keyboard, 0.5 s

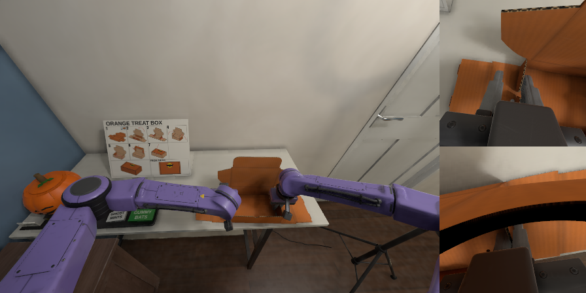R 248 629 340, 0 99 11, 100 0 -2, 6. L 15 546 354, 1 77 64, 100 0 -2, 30. Base. Camera 646, 0 64 77, 100 0 0

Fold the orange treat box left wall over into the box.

R> x6 L> a97 f61 w2 j1 x30
